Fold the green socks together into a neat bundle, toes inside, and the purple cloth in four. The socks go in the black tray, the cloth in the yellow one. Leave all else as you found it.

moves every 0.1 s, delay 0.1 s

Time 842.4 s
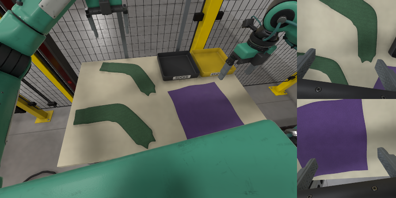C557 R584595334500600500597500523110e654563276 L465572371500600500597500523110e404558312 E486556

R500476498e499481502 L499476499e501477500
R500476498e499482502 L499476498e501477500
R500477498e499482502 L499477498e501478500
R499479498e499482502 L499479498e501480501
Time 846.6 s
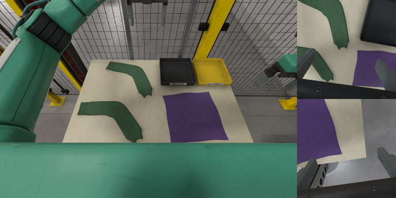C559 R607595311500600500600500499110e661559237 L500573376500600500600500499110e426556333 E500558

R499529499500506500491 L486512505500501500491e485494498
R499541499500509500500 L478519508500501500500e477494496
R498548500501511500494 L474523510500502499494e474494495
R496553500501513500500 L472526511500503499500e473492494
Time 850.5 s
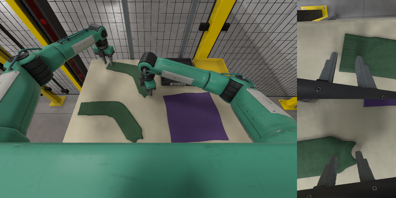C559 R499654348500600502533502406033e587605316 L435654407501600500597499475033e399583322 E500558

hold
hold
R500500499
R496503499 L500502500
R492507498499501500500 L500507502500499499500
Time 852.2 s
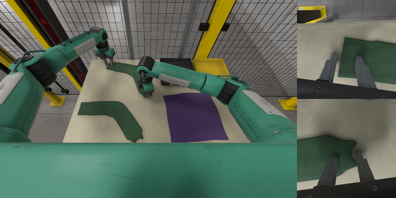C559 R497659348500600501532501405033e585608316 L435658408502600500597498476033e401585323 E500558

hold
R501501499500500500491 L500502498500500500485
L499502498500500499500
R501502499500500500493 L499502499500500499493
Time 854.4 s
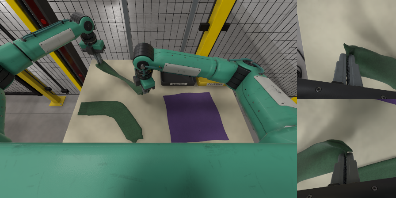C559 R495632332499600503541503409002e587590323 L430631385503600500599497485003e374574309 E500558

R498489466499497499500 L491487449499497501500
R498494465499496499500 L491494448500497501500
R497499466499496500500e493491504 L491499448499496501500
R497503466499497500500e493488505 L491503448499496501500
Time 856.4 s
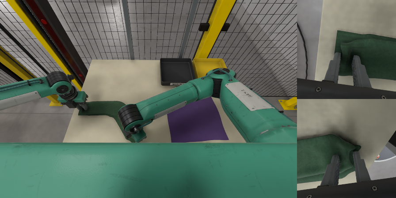C559 R485657286500600500557500418033e570601322 L412655324499600499600501502021e344575266 E500558

R503496497503500502500 L480485498
R502496497503500502500 L486482498500500500500
L494488499
hold
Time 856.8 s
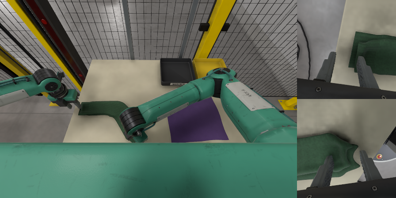C559 R486656285498600504557505418048e571601323 L404650324500600500600500502038e342571259 E500558

hold
R501499499
hold
R499502498
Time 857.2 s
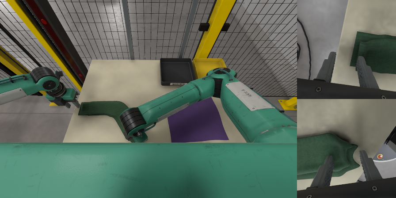C559 R486656285497600504557505418048e571600322 L403650324500600500600500502038e341570259 E500558

R497505497501500501500
R498507497
R500508498
R501507499
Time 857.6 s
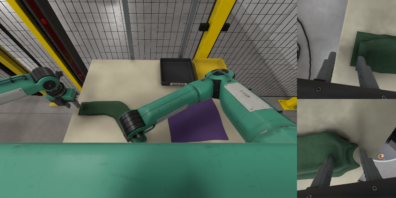C559 R485658284497600505557506418048e571602322 L403650324500600500600500502038e341570259 E500558

R501504500
hold
R501502499
hold
R501502499500500500487
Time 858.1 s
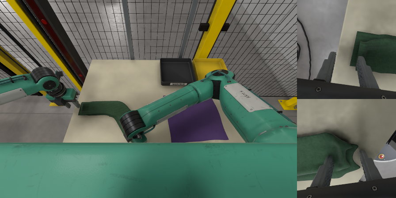C559 R485659284496600505557507418048e571602322 L403650324500600500600500502038e341570259 E500558

R501502499501500501500
R501501499501500501481
R502501499502500501500
R502502499502500501490
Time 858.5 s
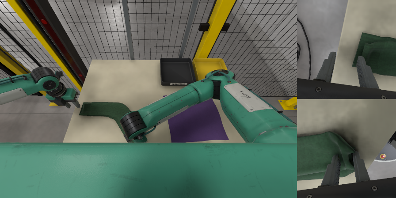C559 R485659284495600507557509418023e571602322 L403650324500600500600500502038e341570259 E500558

R502502499502500501490
R502502499502500502493
R502502499502500502493
R502502498502500501500
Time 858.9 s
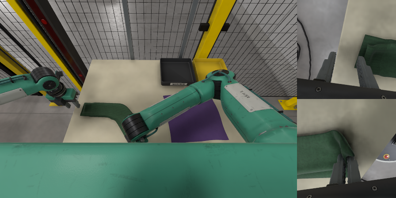C559 R485658284492599511557514419005e572602322 L403650324500600500600500502038e341570259 E500558

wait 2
R501502499500500500500
hold
R501500499 L499498499
R499491502499498499500 L489494499
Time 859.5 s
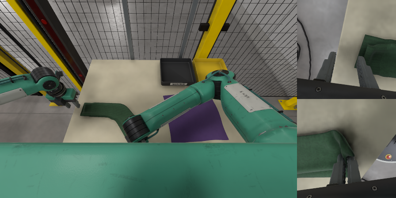C559 R485658284491599513557516419005e572602322 L403650324500600500600500502038e341570259 E500558

R495480506499496499500 L479490499
R488472512499494499500 L476489499
R481469518499493499500 L479490499
R477474524499493499500 L488494499
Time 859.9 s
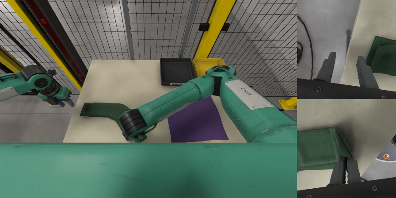C559 R482651287492599511561514422005e569597324 L396646324500600500600500502038e340567254 E500558

R474480528499493500500
R472488530499493500500
R471495531499492499500
R472503530500492499500 L501499499
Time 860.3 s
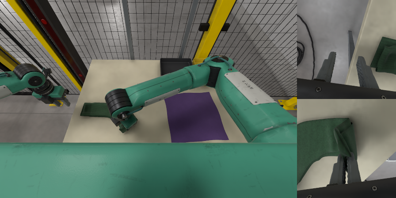C559 R471643299492599508569512429005e563589327 L392645324500600500600500502038e339566252 E500558

R474510528500493500500
R479516522500494500500
R486520516500496500500
R492520510500497501500
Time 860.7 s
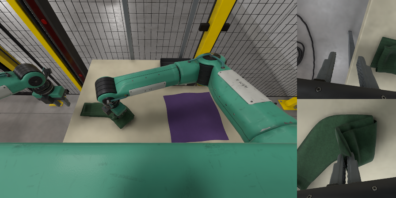C559 R460647311493600507576510436005e555588327 L393645324499600500600501502038e340566252 E500558

R495517506500498501500
R498510502
R499503501500500500515
R498499501
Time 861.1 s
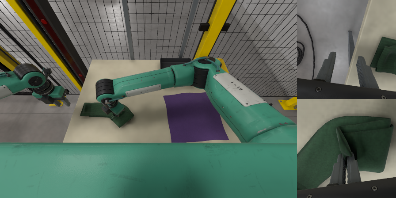C559 R457654315492600506578510439005e553591326 L393645324499600500600501502038e339566252 E500558

R496499502
R492499506
R487498510
R485494511
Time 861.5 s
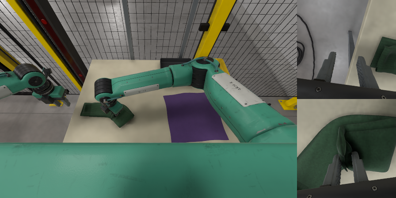C559 R455654317493600506578509439020e551590326 L393645324499600500600501502038e339566252 E500558

R486489510
R490485507
R496485503
R499490500
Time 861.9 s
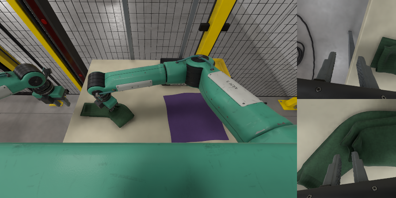C559 R449651321493600506578509439020e546588326 L393645324499600500600501502038e340566252 E500558

hold
hold
hold
R512494499 L504499499
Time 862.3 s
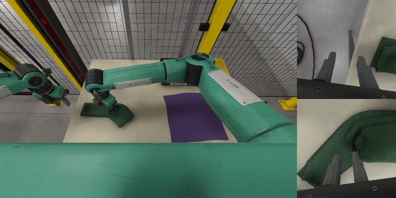C559 R448648321493600506578509439020e545587326 L393645324499600500600501502038e339566252 E500558

R525489499 L508499499500501499500
R538486499 L512499499
R546486498e544496505 L514499499500501499500
R550489499e548498502 L516499499500502499500
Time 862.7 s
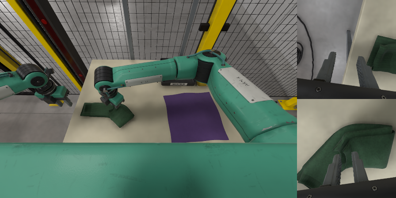C559 R460644321492600506578510439020e554585328 L396645324501600500600499501038e340567253 E500558

R551494499 L518499498500502499503
R552496498 L520500498500502498500
R552497498 L521500498500502498500
R551497499 L519500499
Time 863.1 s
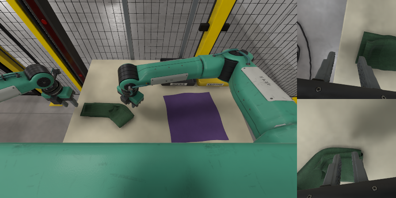C559 R481642321492599506578510439020e576584328 L403646324503600499600497498041e341569256 E500558

R551498499 L518502499501502499500
R552498499 L515505499501502498500
R552497498 L511507498
R551497498 L508508498500501499500
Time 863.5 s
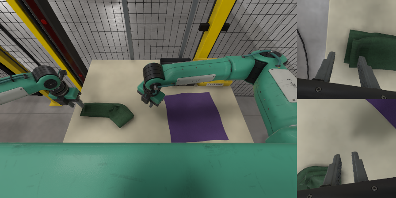C559 R503641321492599506578510439020e597581323 L410647323505600500600495496041e342571260 E500558

R551497498 L507510499
R550497499500500500500 L506509499
R547497499 L505508499500501499500
R538498498 L504506499
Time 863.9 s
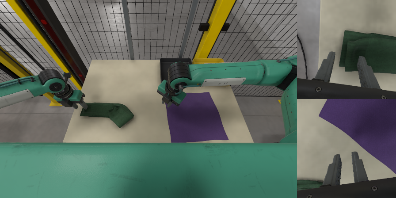C559 R524640320492599506578510439020e619578312 L412652323506600500600494495041e342573262 E500558

R527498498 L502505499
R514499500
hold
hold
